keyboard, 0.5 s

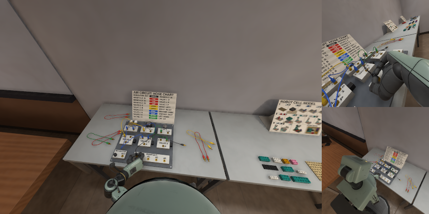R -180 830 353, -14 53 84, 98 -5 19, 0, tips 23 42 128, 25 68 130, 8 55 76, -14 52 67. Base. Head 3 44. Camera 889, 0 70 72, 100 0 0

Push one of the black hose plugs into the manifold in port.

> d1 s5 x1 thumb -1 -7 3 index -2 6 3
